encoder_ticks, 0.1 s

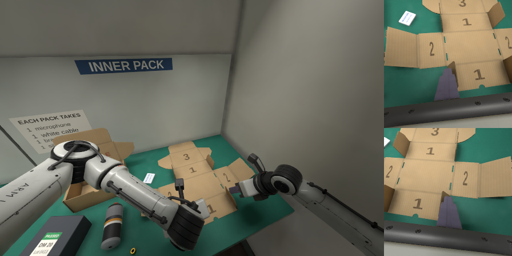R joints 38 40 -49 108 51 -71 24, 508 -122 63, 37 36 -86, 47 -87 -16, 0. L joints 78 19 -109 122 42 -94 140, 401 70 61, 50 12 -86, 46 -87 15, 0. Torso joints 400. Base. Camera 158 12 591, 84 11 -53, 13 -99 0
2476,2508,1488,3279,2634,1243,2321,0,2936,2259,810,3434,2522,977,3639,0,400,0,0,2048

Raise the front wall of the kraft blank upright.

2535,2485,1467,3268,2586,1184,2322,35,2955,2256,829,3444,2620,938,3610,0,398,0,0,2048
